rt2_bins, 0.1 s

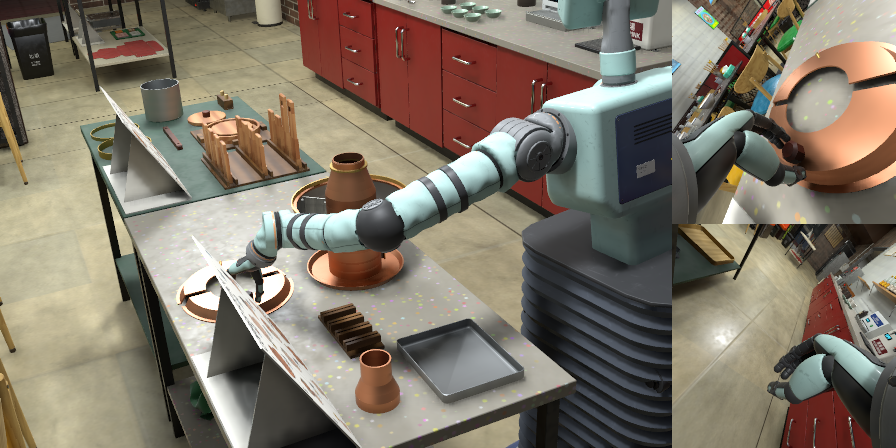R 502 -413 839, 0 0 -100, 96 -29 0, 14, tips 12 26 104, 18 53 106, 4 53 105. L 447 659 791, 0 0 -100, -76 -65 0, 38, tips 13 -14 105, 18 -64 105, 4 -65 105. Base. Camera -976 1246 1687, 78 -45 -44, -53 -85 -7

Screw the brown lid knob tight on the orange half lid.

0 128 128 128 128 128 128 210 128 128 128 128 128 128 128 128 128 128 127 128 128 128 128 135 128 128 128 128 128 128 128 128 128 128 128 128
